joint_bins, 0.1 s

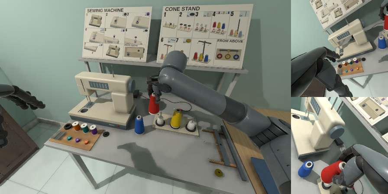R joints 62 50 -41 115 57 -89 49, 591 -73 215, 0 -1 -100, 96 29 -1, 35, tips 17 19 123, 26 72 125, 6 70 124, -13 42 57. L joints -9 83 58 127 -87 99 -145, 359 299 319, 6 -4 -100, -100 -7 -5, 96, tips 17 13 122, 29 -106 123, 6 -107 125, -18 -107 121. Torso joints 535. Base. Head -3 34. Camera 139 -5 528, 83 -4 -56, -5 -100 0

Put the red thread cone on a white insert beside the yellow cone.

125 131 130 125 128 131 125 54 128 128 128 128 128 128 128 128 128 128 128 128 128 128 128 128 128 128 128 255 128 128 128 128 128 128 128 128 128 128 128 128 128 128 128 128 128 128
